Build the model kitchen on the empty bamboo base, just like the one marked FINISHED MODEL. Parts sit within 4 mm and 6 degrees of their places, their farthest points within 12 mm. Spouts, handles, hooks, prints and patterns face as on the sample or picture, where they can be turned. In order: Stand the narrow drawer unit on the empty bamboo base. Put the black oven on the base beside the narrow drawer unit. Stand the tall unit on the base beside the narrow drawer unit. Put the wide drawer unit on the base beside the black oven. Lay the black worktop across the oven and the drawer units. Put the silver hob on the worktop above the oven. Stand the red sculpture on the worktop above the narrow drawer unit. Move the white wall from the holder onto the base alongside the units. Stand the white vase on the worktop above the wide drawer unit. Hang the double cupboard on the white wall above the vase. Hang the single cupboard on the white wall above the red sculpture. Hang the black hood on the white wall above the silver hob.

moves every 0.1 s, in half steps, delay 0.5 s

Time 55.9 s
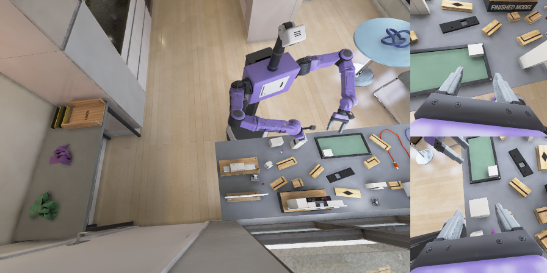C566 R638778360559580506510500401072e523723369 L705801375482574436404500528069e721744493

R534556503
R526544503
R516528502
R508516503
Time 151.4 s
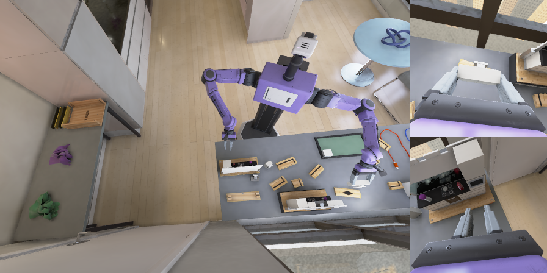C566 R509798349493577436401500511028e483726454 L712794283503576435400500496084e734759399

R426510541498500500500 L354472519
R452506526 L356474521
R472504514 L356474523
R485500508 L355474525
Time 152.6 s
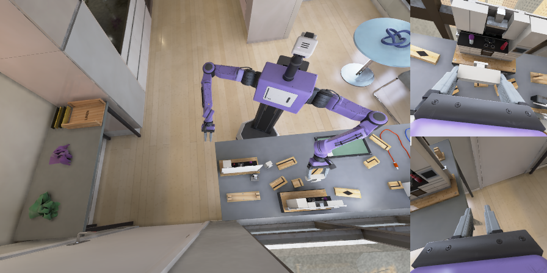C566 R475801366493575434401500511028e484742484 L642781292504576436400500495084e719736362

L357472539
L357472541
L359474544
L359474544
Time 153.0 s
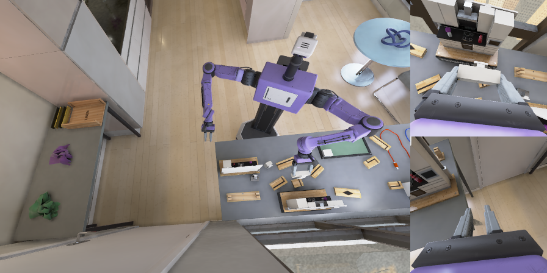C566 R475801366493575434401500511028e484741484 L619777297504577436400500494084e701725349

L361474546
L361472546
L360472548
L369480547
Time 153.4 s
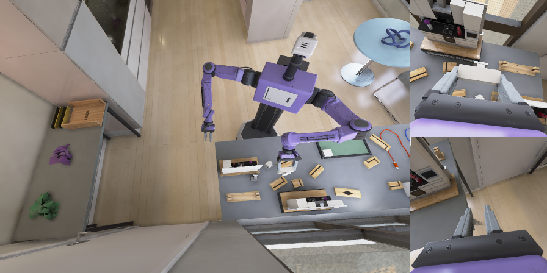C566 R475801366493575434401500511028e484741484 L596773303504577436400500494084e680719343

L381494545
L409508534
L445520521
L477524509
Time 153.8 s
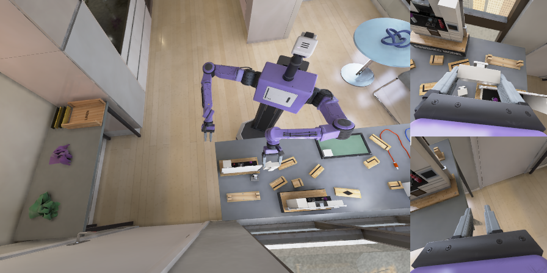C566 R475801366493575434401500511028e484741484 L574769309504577436400500494084e657715342

L496520501
L500512498
hold
hold
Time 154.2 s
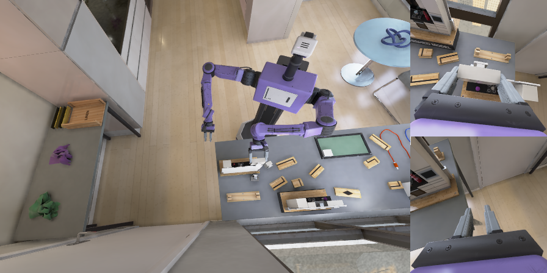C566 R475801366493575434401500511028e484741484 L555768316504577436400500494084e638715347

hold
L502500500
hold
L502500500500498500500
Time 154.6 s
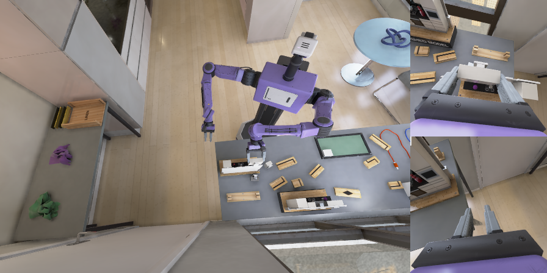C566 R475801366493575434401500511028e484741484 L554771317504577436400500494084e635717348

L502504500
L502508500
L502512500
L502514498
L502514498
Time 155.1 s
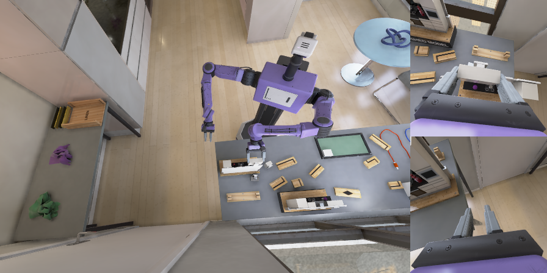C566 R475801366493575434401500511028e484741484 L553771317504577436400500494084e635717348

L502514500
L500514500
L500514502
L500516502
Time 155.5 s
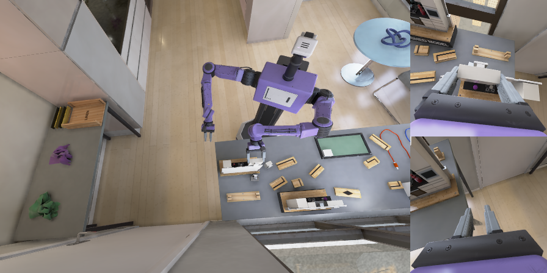C566 R475801366493575434401500511028e484741484 L554772317504577436400500493084e634718348

L500516502
L502516500
L500514500
L500514500
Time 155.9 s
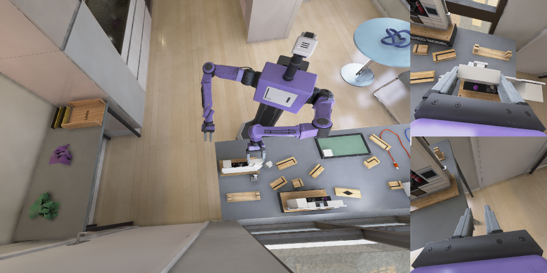C566 R475801366493575434401500511028e484741484 L554775316504577436400500493084e634719347

L500514500
L500514500
L502514500
L502516502
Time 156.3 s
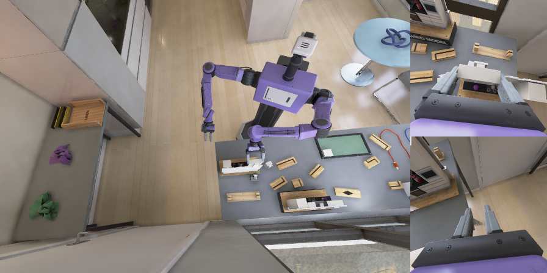C566 R475801366493575434401500511028e484741484 L554777317504577436400500493084e634720347

L502516502
L500516500
L500514500
L500514500
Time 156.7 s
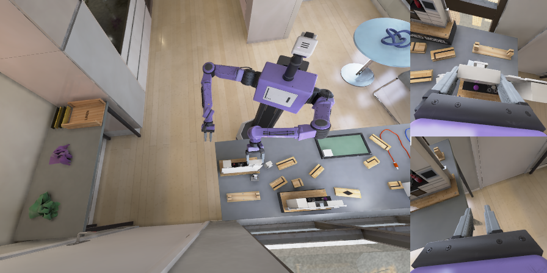C566 R475801366493575434401500511028e484741484 L554780316504577436400500493084e634722347

L500514500
L500514500
L500514500
L502516500
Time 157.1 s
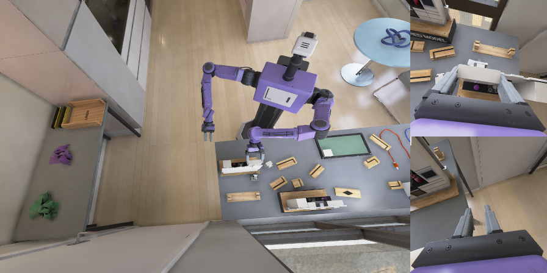C566 R475801366493575434401500511028e484741484 L554782317504577436400500493084e634723346

L502516500
L502516502
L500514500
L500514502
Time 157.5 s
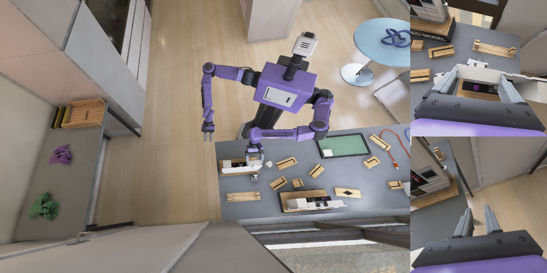C566 R475801366493575434401500511028e484741484 L554785317504577436400500493084e633724346

L500514500
L500514500
L500514500
L500514500
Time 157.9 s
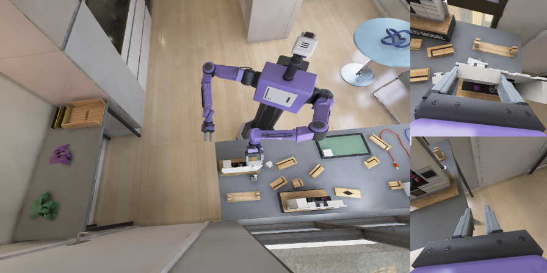C566 R475801366493575434401500511028e484741484 L554787317504577436400500493084e633726346

L502510500
hold
hold
hold
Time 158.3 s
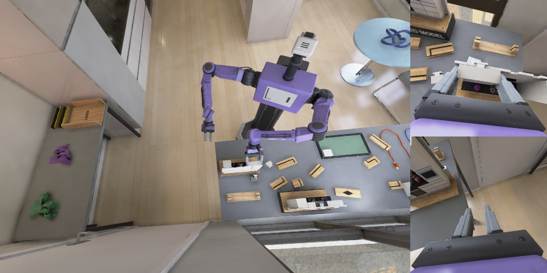C566 R475801366493575434401500511028e484741484 L554790317504577436400500493084e633727346

L500500498500500500500
hold
hold
hold
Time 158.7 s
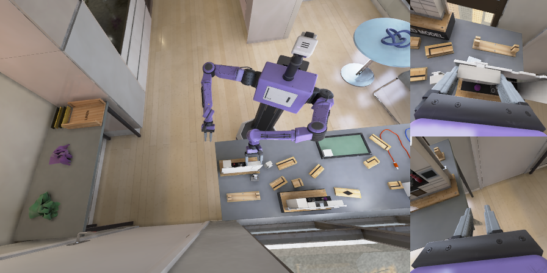C566 R475801366493575434401500511028e484741484 L554791317504576435400500493084e632728346

L500500500
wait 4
L500500500500500500510
hold
hold
hold
L501490504
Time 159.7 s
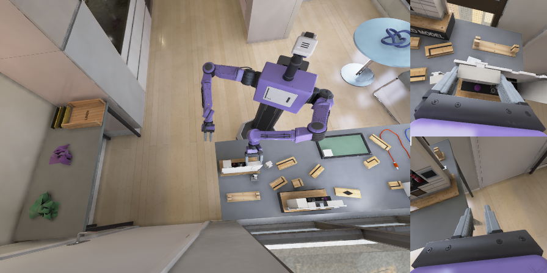C566 R475801366493575434401500511028e484741484 L554791317504576435400500493084e632727346

L500474514502500500500
L503452525502502500500
L507430535502506500500
L518434533502516500495
L533462525500528498500
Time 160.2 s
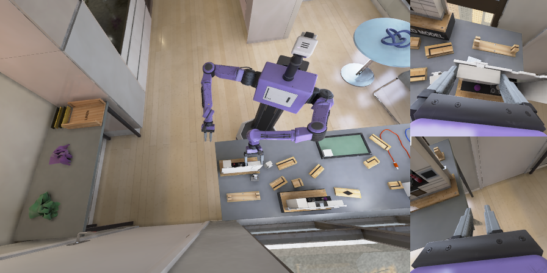C566 R475801366493575434401500511028e484741484 L554791317504576435400500493094e632727346

L547496512500540498496
L554520503500546500500
L556532502502548500496
L556536502502548500500
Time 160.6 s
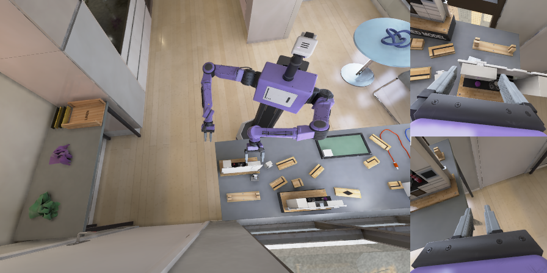C566 R475801366493575434401500511028e484741484 L554783320503576436400499495094e634724346

L556536502500548500496
L556538503500548500500
L556538503500548498496
L556538502500548498500
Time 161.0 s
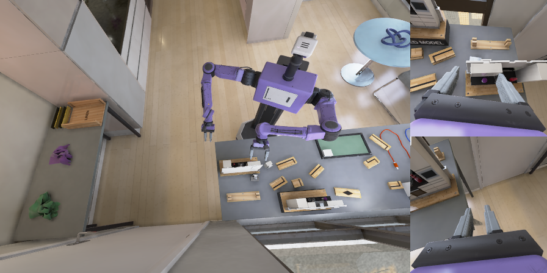C566 R475801366493575434401500511028e484741484 L561782323489576436401500516081e645721343

L558538502502548500496
L558538504502548500500
L558538504502548500495
L558538506500548500500
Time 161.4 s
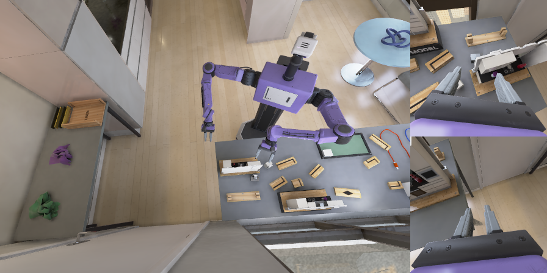C566 R475801366493575434401500511028e484741484 L570788323473577442409500542073e663725339

L558538506500548500496
L560538506500548500500
L556536503500546500500
L548534502500542500500
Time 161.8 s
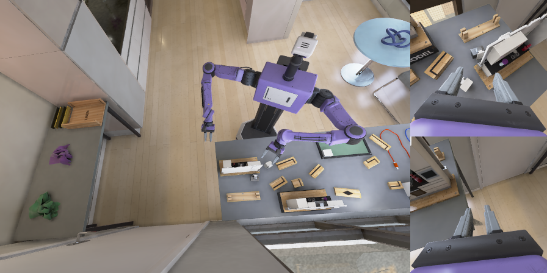C566 R475801366493575434401500511028e484741484 L579794323459577451424500565064e680730340

L532532500500532500500
L512530498500520500500
L501524496500510500497
L495516495
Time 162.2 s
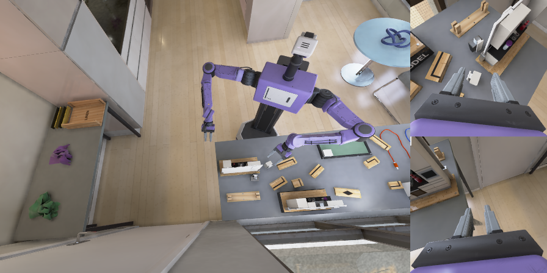C566 R475801366493575434401500511028e484741484 L588800324448577464444500583060e696735345

L494510497
hold
hold
hold
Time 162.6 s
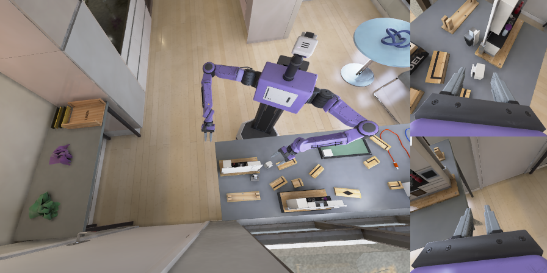C566 R476801366493575434401500511028e484741484 L593805324442577473459500591059e705738349

hold
hold
L490516497
L479534491500498502500
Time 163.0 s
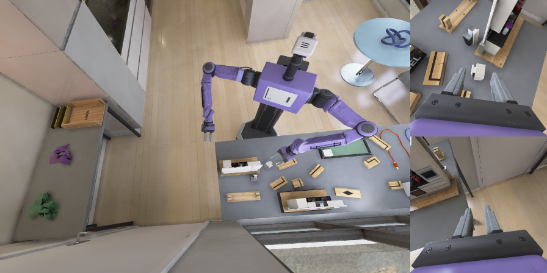C566 R475801366493575434401500511028e484741484 L592807324442577474460500591057e704738348

L469552488
L464560485
L467552488
L475540491
L487524494
L492514497
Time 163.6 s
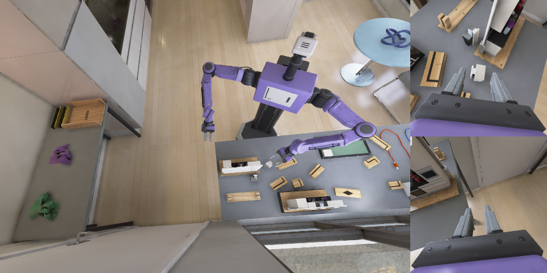C566 R475801366493575434401500511028e484741484 L591810323442577474459500591057e702739347

L496506497
hold
hold
hold
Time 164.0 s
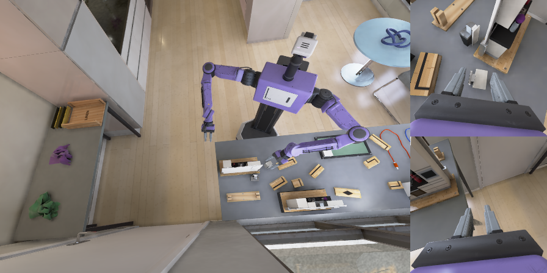C566 R475801366493575434401500511028e484741484 L586818321442577473459500591057e695742344

L500500500502500500460
L500500500502500500460
L500500500500500500460
L500500500500500500490
L500496500500500500490
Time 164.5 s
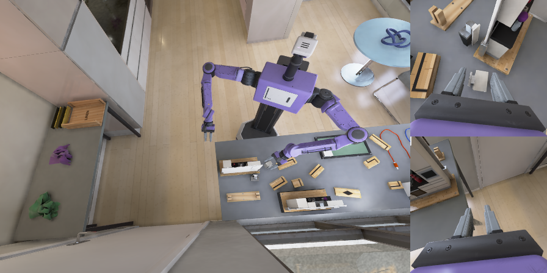C566 R475801366493575434401500511028e484741484 L585819320442577473459500591057e694743343

L500476502500500500490
L497452504
L486422512500502500500
L473402523500504500500e496462501
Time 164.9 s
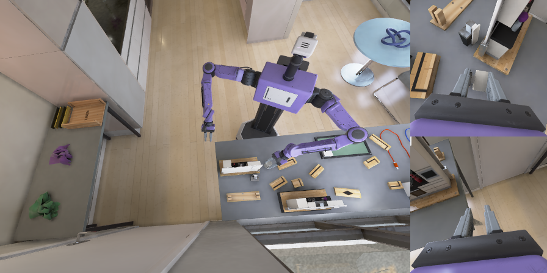C566 R475801366493575434401500511028e484741484 L585819320441577474459500591038e694743343

Re500500500 L453390534500508500500e480456495
L438386542500510500500e463452491
L427388547500512500500e451450487
L421392546500512500500
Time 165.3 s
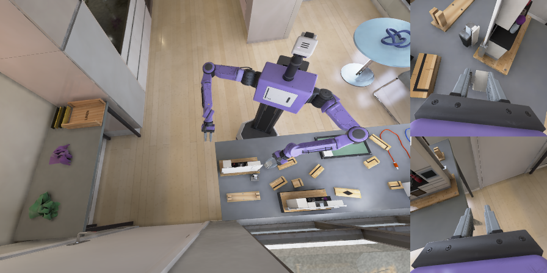C566 R475801366493575434401500511028e484741484 L585816321442577474459500591038e694742343

L414396543500512500500
L404400538500514500500
L393410530500516500500
L384418519500518500500
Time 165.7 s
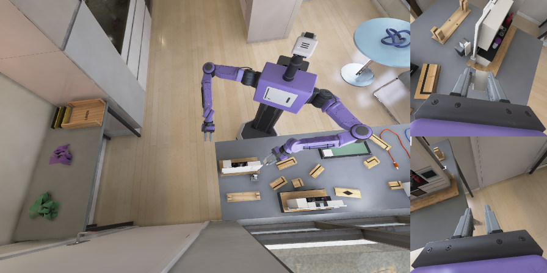C566 R475801366493575434401500511028e484742484 L579800325441577475461500592038e692735343

L379430502500520502500
L375440485500520502500
L376450465500520502500
L380458446500520502500
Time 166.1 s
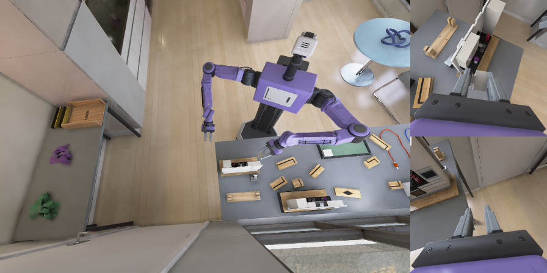C566 R475801366493575434401500511028e484741484 L565783332440577479468500595038e681727341

L389462429500520502500
L396470415500518502500
L414484416500516502500
L431502424500512502500
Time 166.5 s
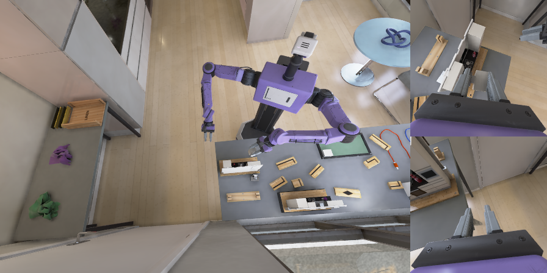C566 R475801366493575434401500511028e484741484 L547771333438577486478500597038e664722340

L459520448
L480526469
L496524485
L501516494
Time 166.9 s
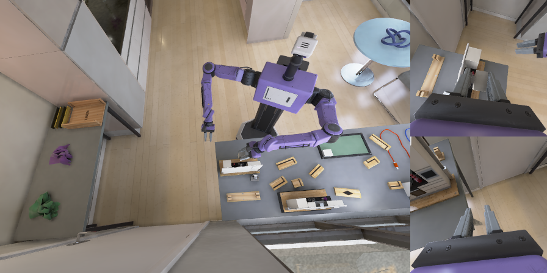C566 R475801366493575434401500511028e484741484 L528765323437577493489500599038e645725341

L503510496
hold
hold
hold
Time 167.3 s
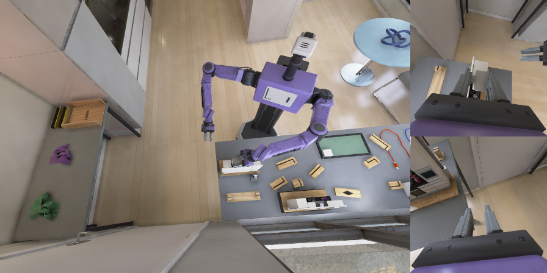C566 R475802366493575434401500511028e484741484 L519766314436577497494499600038e633729345

hold
hold
hold
L500502500
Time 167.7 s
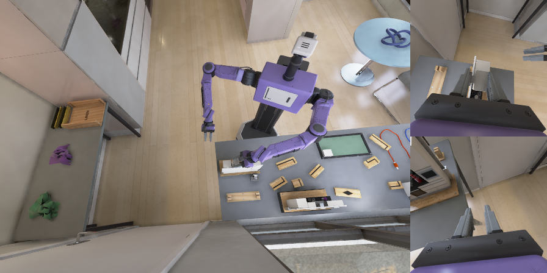C566 R475801366493575434401500511028e484741484 L519768313436577497494500600038e632731345

L500506500
L500510498500498502500
L500512498
L500514498
L500516500
L500516500
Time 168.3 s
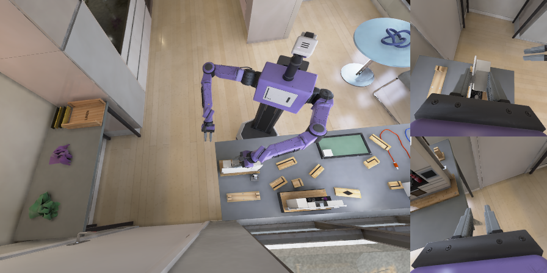C566 R475801366493575434401500511028e484741484 L519768313436577497494500600038e632731345

L500516500
L500514500
L502514500
L502514500
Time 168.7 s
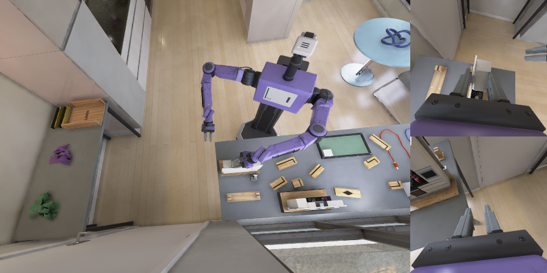C566 R475801366493575434401500511028e484741484 L519770313436576496493500600038e633732345

L502514500
L500516500
L500516500
L500516500
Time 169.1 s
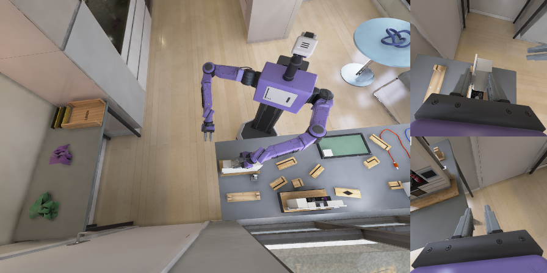C566 R475801366493575434401500511028e484741484 L519773313436576496493500600038e633733344

L500514500
L502514500
L502514500
L502514500
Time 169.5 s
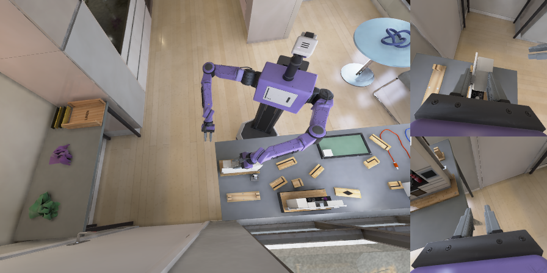C566 R475801366493575434401500511028e484741484 L519776313436576496493500600038e633734344

L500514500
L500516500
L500516500
L500516500
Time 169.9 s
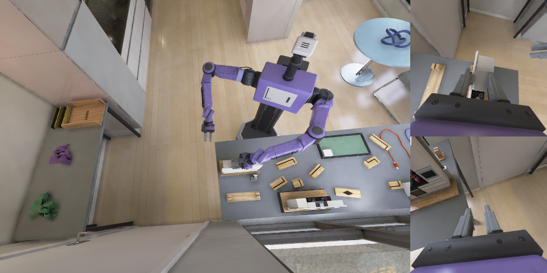C566 R475801366493575434401500511028e484741484 L519778313436576496493500600038e633735344

L500514500
L500514500
L502514500
L502514502
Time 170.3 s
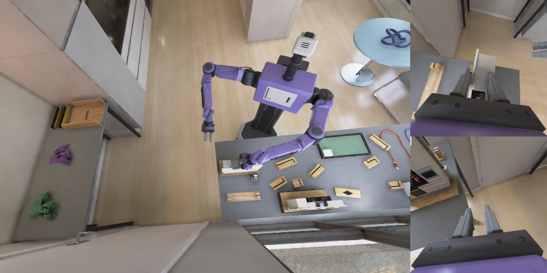C566 R475801366493575434401500511028e484741484 L519781313436576496493500600038e633737344

L502516500
L500516500
L500516500
L500514500
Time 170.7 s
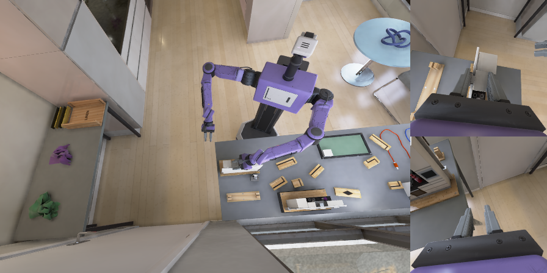C566 R475801366493575434401500511028e484741484 L519783313435576496493500600038e633738344

L500514500
L500514500
L502514500
hold
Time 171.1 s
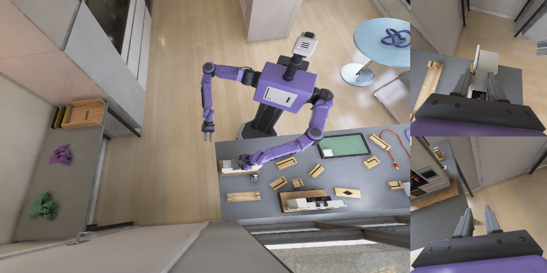C566 R475801366493575434401500511028e484741484 L519786313436576496493500600038e633739344

hold
R500500500 L502506500
hold
hold
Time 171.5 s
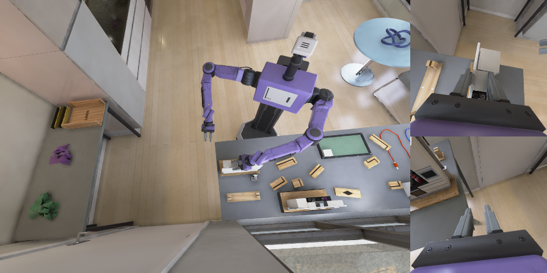C566 R475801366493575434401500511028e484741484 L519788313435576496493500600038e633740344

L500500498500500500500
hold
hold
hold
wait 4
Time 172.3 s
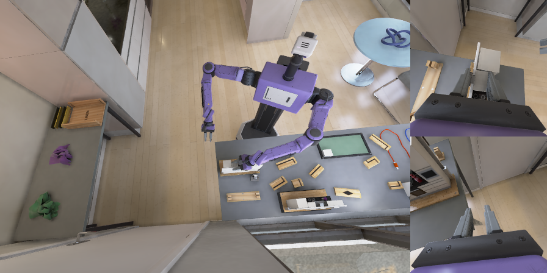C566 R475801366493575434401500511028e484741484 L519788313435576496493500600038e633741343

L500500500500500500511
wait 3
L502496500
L510482501500500498500
L520464501
L535438497
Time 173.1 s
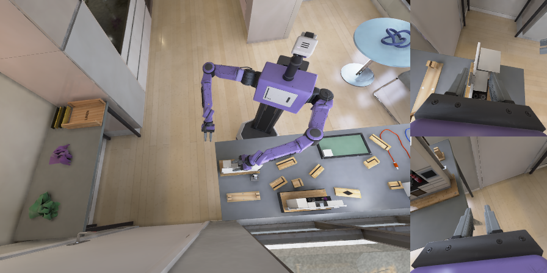C566 R475801366493575434401500511028e484741484 L519788313435576496493500600049e633741344

L546424486500502500500
L560444460500506500500
L570478433502508500500
L583514420502512498500
L597534422502512498500
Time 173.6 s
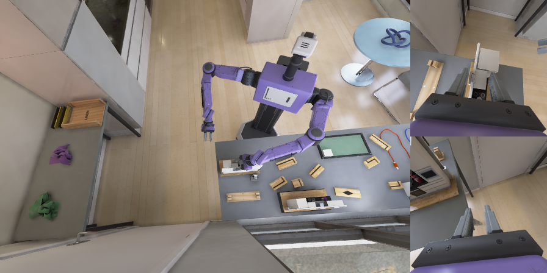C566 R475801366493575434401500511028e484741484 L520785313436577496493500600049e634739343

L613540441500514498500
L624540462500512500500
L629540483500512500500
L630546497500510500500
